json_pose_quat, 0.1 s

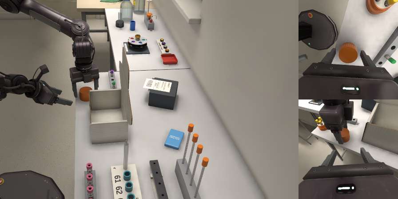R 314 94 62, 68 40 -62, 50 -86 0, 78. L 401 167 29, 0 0 -100, 96 27 0, 80. Base. Camera 427 -865 776, 19 77 -60, 98 -19 7
{"right": {"position": [0.314, 0.094, 0.062], "rotation": [0.116, -0.868, -0.233, -0.422], "gripper": 0.078}, "left": {"position": [0.401, 0.167, 0.029], "rotation": [0.001, 0.604, 0.797, 0.001], "gripper": 0.080}, "base": [0.000, 0.000, 0.000]}

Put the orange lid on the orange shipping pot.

{"left": {"position": [0.400, 0.166, 0.029], "rotation": [0.000, 0.604, 0.797, 0.000], "gripper": 0.040}}
